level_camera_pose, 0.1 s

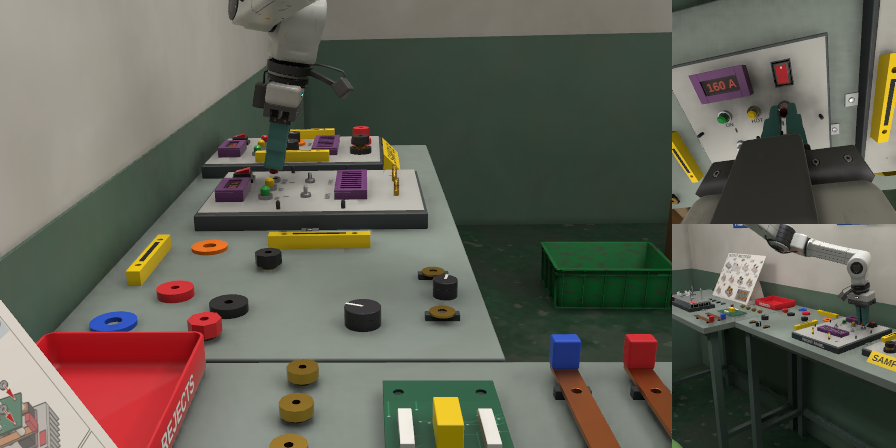R -102 249 1127, -20 98 1, 4 0 100, 12. Base. Camera 310, -1 30 95, 100 3 0
R474562532480598501504500600012 B500500500

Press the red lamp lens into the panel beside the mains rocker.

R474562532481598501504500600000
